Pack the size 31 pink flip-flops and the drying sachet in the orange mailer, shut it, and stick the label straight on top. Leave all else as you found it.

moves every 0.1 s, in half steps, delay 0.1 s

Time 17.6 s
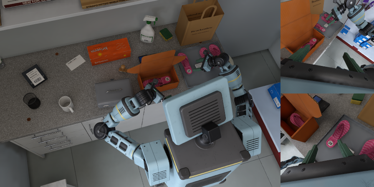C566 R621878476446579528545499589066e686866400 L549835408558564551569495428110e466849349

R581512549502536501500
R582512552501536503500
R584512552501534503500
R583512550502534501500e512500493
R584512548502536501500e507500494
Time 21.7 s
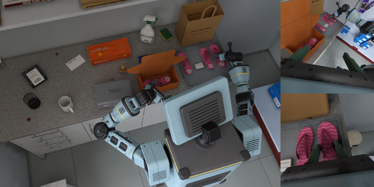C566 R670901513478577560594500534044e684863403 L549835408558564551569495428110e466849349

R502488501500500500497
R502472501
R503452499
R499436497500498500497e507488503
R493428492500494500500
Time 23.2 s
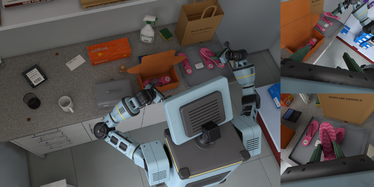C566 R649876492448575542563501577037e693862399 L549835408558564551569495428110e466849349

R449492448501464503497
R451490448501464503500
R453490449501464503500
R454490448501464503500
R452492447499464502500
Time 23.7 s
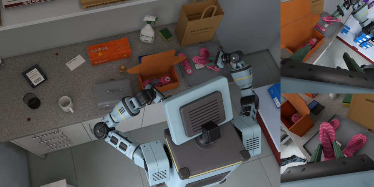C566 R633873476434573520530501595035e691864398 L549835408558564551569495428110e466849349

R452492447499464502500
R454490448501464503500
R453490449501464503500e476508509
R449490448501464503500e471508511
R442490449501464503500
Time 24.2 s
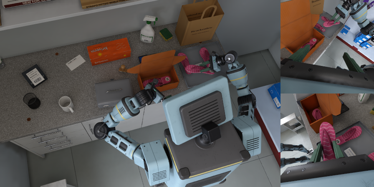C566 R620871462430571497496501600035e686866400 L549836408558564551569495428110e466849349

R433490449501464503500
R425494454501468503500
R416494458501472503500
R409494468499478502500
R407496481499484502500
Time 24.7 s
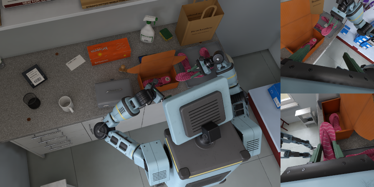C566 R598869450432570477468500595035e673866406 L549836408558564551569495428110e466849349

R407498492500490500500e427496519
R406500498e424494515
R406500502
R405502504
R405502504
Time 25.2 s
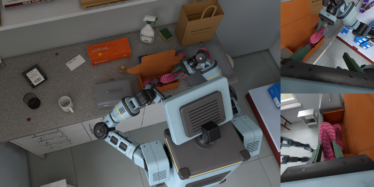C566 R572870450434570474464500593035e653863410 L549835408558564551569495428110e466849349

R410500504502500501500
R420500505
R435502503
R464500501
hold
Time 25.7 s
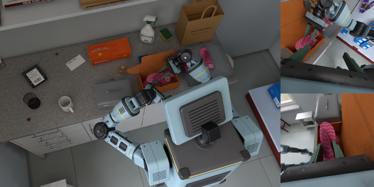C566 R552870451434570474463500593035e638857412 L549836408558564551569495428110e466849349

R502500501
hold
R499504502
R496522505
R493544506499500502500
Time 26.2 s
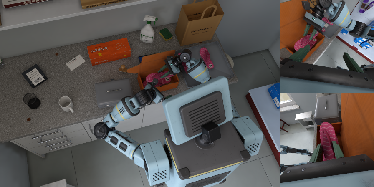C566 R552872451433570474464500593035e638858411 L549835408558564551569495428110e466849349

R494562504
R496566503e493528486
R499560502 L500500500
R500550500
R500540500
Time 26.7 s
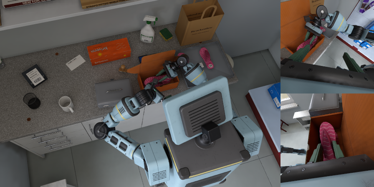C566 R551888452433569474464500593035e637864408 L549836408558564551569495428110e466849349

R500530500
R500516500
R500506500
hold
hold
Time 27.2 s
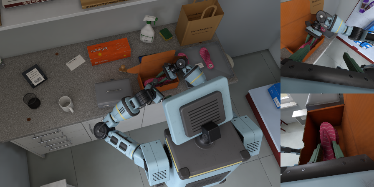C566 R552893452433569474464500593035e636865407 L549836408558564551569495428110e466849349

R500498500500500500540
R500498500500500500540
R500498500500500500540
R500500500500500500540
R500500500500500500540
R500500500500500500540
R500500500500500500535
hold
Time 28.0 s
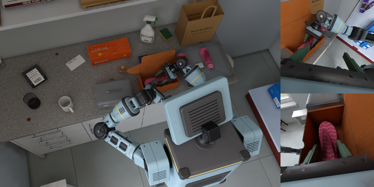C566 R552893452433569474464500593075e636865407 L549836408558564551569495428110e466849349

hold
hold
R500496500
R501480498
R501458498
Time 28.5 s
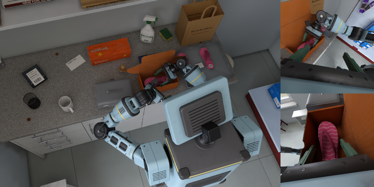C566 R552891452433569474464500593082e637865408 L549836408558564551569495428110e466849349

R504434495
R511422490
R537430482
R564450472e554518497
R585478469497502501500
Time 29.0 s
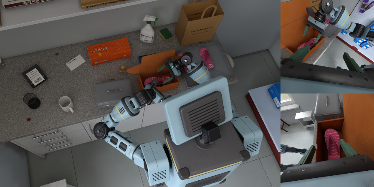C566 R559873448433570474464499593082e645863410 L549836408558563551569495428110e466849349

R595498472498506499500
R597510486498516499500
R590510502498526499500
R575514515497532496500
R560514523497536496500e551520475
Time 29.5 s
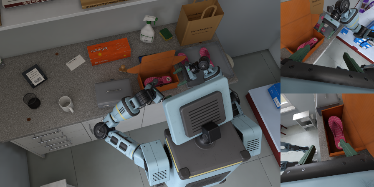C566 R584874445430570487482501598082e668872403 L549836408558564551569495428110e466849349

R548512529496536498500
R542514533496536498500
R539512534499536497500
R539512534499536497500
R539512534497536496500
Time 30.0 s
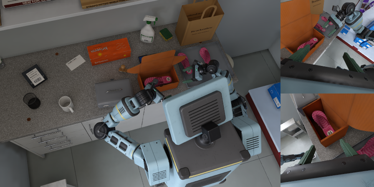C566 R596878454431572510517503599082e678875398 L549835408558564551569495428110e466849349

R539514534497536496500
R539512534499536497500
R540512532499534497500
R542512533497536496500
R542512533497536496500e508506488
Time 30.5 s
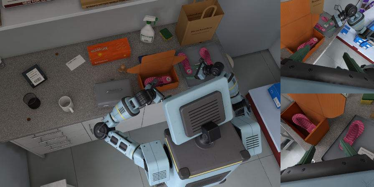C566 R607881463441574531549504587082e684876394 L549836408558564551569495428110e466849349

R542512533499536497500
R543512531499536497500
R543514531498536495500
R542512533498536495500
R543512531499536497500
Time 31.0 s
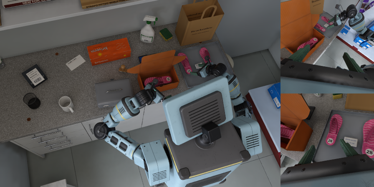C566 R619884472457577548576502565082e685877392 L549836408558564551569495428110e466849349

R544512529499536497500
R544512529497536496500
R543512531497534496500
R541512530499534497500
R538512527499532497500
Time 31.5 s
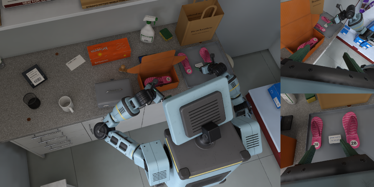C566 R632888480477578558594501535082e685877392 L549836408558564551569495428110e466849349

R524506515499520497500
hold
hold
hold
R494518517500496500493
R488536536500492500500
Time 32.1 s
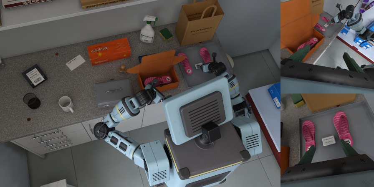C566 R635889483483579559596500527082e683877393 L549835408558564551569495428110e466849349

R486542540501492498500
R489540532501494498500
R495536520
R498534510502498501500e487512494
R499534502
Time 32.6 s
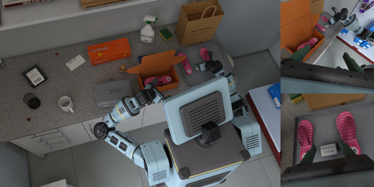C566 R632900491480579558595500532075e678878394 L549836408558564551569495428110e466849349

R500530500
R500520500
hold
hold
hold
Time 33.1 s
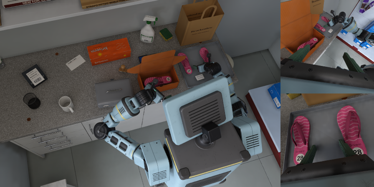C566 R632905491480578559594499533075e678880393 L549836408558564551569495428110e466849349

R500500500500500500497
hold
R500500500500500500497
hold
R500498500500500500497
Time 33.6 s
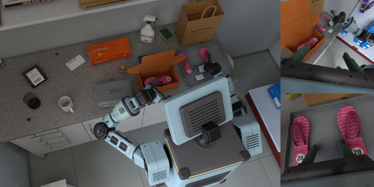C566 R632905491480578559594499533069e678880393 L549836408558564551569495428110e466849349

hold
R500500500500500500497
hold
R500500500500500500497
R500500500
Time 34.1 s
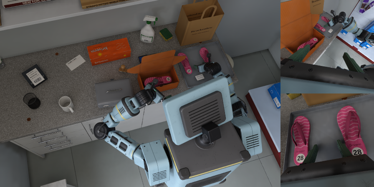C566 R632905491480578559594499533060e678880393 L549836408558564551569495428110e466849349

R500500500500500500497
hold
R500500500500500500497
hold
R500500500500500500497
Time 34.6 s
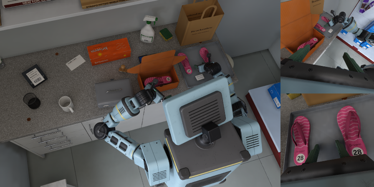C566 R632905491480578559594499533054e678880393 L549836408558564551569495428110e466849349

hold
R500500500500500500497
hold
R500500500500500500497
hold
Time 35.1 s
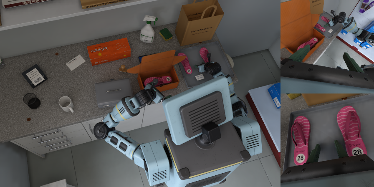C566 R632905491480578559594499533045e678880393 L549836408558564551569495428110e466849349

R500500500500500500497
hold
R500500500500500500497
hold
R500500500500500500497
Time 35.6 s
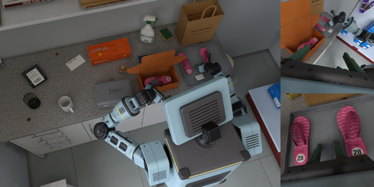C566 R632905491480578559594499533039e678880393 L549836408558564551569495428110e466849349

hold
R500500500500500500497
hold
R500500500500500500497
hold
